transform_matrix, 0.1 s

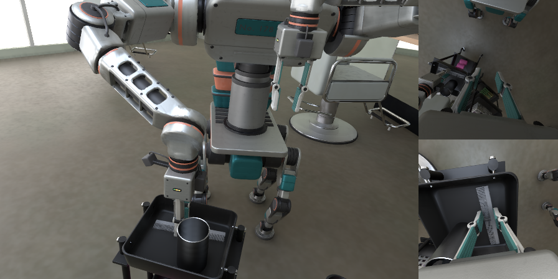R 657 -229 582, 0 0 -100, -98 17 0, 28. L 494 15 856, 0 0 -100, 0 100 0, 42. Camera 1171 -197 1119, -87 3 -49, 0 100 7
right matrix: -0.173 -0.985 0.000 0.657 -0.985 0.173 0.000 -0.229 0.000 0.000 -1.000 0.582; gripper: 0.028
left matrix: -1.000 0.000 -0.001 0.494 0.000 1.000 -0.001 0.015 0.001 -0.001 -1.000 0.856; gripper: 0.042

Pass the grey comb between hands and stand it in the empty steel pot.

right matrix: -0.173 -0.985 0.000 0.657 -0.985 0.173 0.002 -0.229 -0.002 0.000 -1.000 0.580; gripper: 0.024
left matrix: -1.000 0.000 0.001 0.495 0.000 1.000 0.000 0.015 -0.001 0.000 -1.000 0.857; gripper: 0.038
